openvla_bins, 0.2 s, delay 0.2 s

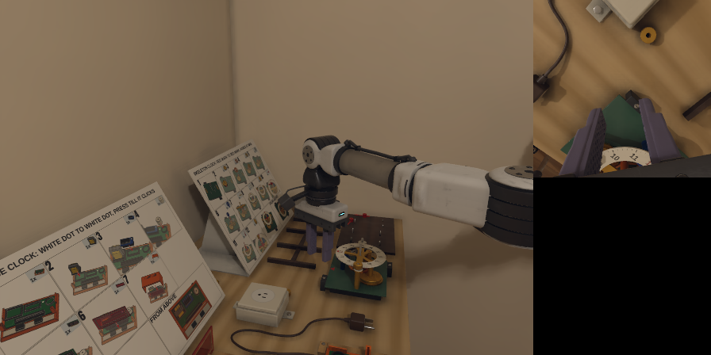R 115 163 810, 2 96 29, -64 -21 74, 33. Base. Camera 1305, -2 -96 -29

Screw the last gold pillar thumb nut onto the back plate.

118 125 128 129 99 119 76 128 128 128
